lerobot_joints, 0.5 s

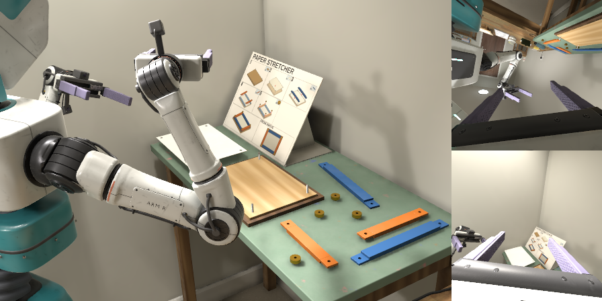R joints 36 59 47 137 -84 92 25, 355 -310 469, 89 44 -10, 43 -90 -6, 118. L joints 40 4 -7 106 -79 92 -10, 388 -29 323, -23 -97 -5, 89 -19 -41, 128. Torso joints 338. Base. Camera -583 -990 771, 77 48 -43, 50 -87 -7
{"right_j1.pos": 36.1, "right_j2.pos": 58.6, "right_j3.pos": 47.4, "right_j4.pos": 137.0, "right_j5.pos": -83.7, "right_j6.pos": 91.5, "right_j7.pos": 25.4, "right_grip.pos": 92, "left_j1.pos": 40.5, "left_j2.pos": 3.8, "left_j3.pos": -6.7, "left_j4.pos": 106.1, "left_j5.pos": -78.6, "left_j6.pos": 92.5, "left_j7.pos": -10.4, "left_grip.pos": 100, "t1.pos": 338.0, "forward.pos": 0.0, "left.pos": 0.0, "turn_left.pos": 0.0}

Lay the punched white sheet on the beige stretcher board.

{"right_j1.pos": 20.7, "right_j2.pos": 50.5, "right_j3.pos": 51.6, "right_j4.pos": 131.1, "right_j5.pos": -88.8, "right_j6.pos": 98.2, "right_j7.pos": 6.7, "right_grip.pos": 36, "left_j1.pos": 28.6, "left_j2.pos": 2.9, "left_j3.pos": -3.7, "left_j4.pos": 95.6, "left_j5.pos": -84.8, "left_j6.pos": 83.0, "left_j7.pos": -7.9, "left_grip.pos": 39, "t1.pos": 338.5, "forward.pos": -0.1, "left.pos": 0.0, "turn_left.pos": 0.0}
